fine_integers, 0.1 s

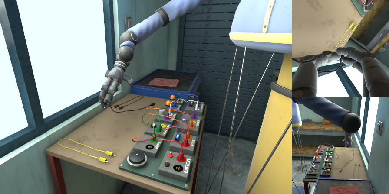R 708 -142 148, 37 55 -75, -6 82 57, 0, tips 0 -10 159, 15 -1 157, -15 17 162. Base. Camera 600 581 453, -10 -93 -36, -99 10 1
70761,-14218,14751,763,26239,8408,0,0,-1016,15891,1517,-124,15745,-1517,1749,16154,0,0,0

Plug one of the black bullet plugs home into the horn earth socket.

72599,-10145,14667,-1255,24698,6448,0,0,913,14443,1517,-1181,14938,-1517,-651,14750,3,4,5
